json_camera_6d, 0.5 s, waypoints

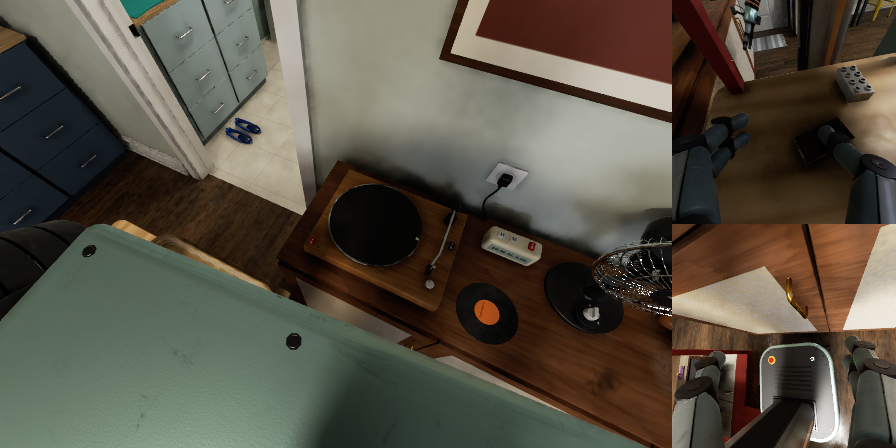R 207 446 788, -14 -12 98, 86 49 18, 126, tips 0 -75 146, 12 74 147, -12 74 147. L -340 239 723, 68 66 33, -61 75 -25, 76, tips 0 47 146, 12 -46 147, -12 -46 147. Base. Camera 1630, 0 -48 -88
{"right": {"position": [0.207, 0.446, 0.788], "rotation": [0.500, -0.865, -0.034, 0.855, 0.487, 0.177], "gripper": 0.126, "thumb": [0.000, -0.075, 0.146], "index": [0.012, 0.074, 0.147], "middle": [-0.012, 0.074, 0.147]}, "left": {"position": [-0.340, 0.239, 0.723], "rotation": [0.415, 0.035, -0.909, -0.610, 0.752, -0.250], "gripper": 0.076, "thumb": [0.000, 0.047, 0.146], "index": [0.012, -0.046, 0.147], "middle": [-0.012, -0.046, 0.147]}, "base": [0.000, 0.000, 0.000]}

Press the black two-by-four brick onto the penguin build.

{"right": {"position": [0.207, 0.446, 0.788], "rotation": [0.500, -0.866, -0.033, 0.855, 0.487, 0.176], "gripper": 0.126, "thumb": [0.000, -0.075, 0.146], "index": [0.012, 0.074, 0.147], "middle": [-0.012, 0.074, 0.147]}, "left": {"position": [-0.339, 0.196, 0.749], "rotation": [0.491, 0.084, -0.867, -0.587, 0.767, -0.258], "gripper": 0.075, "thumb": [0.000, 0.046, 0.145], "index": [0.012, -0.046, 0.147], "middle": [-0.012, -0.045, 0.146]}, "base": [0.000, 0.000, 0.000]}
